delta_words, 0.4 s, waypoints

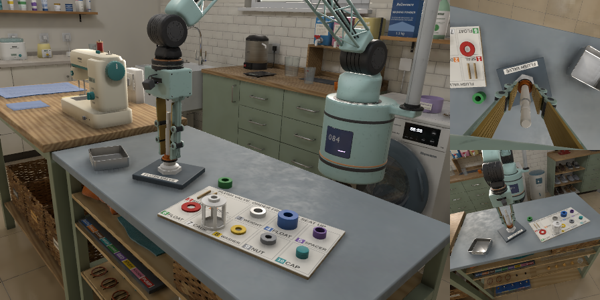R -156 386 1094, 0 100 1, -70 -1 71, 42. Camera 477, 1 33 94, 100 -3 0

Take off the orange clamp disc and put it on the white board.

R right 0 tipaway 0 close 23
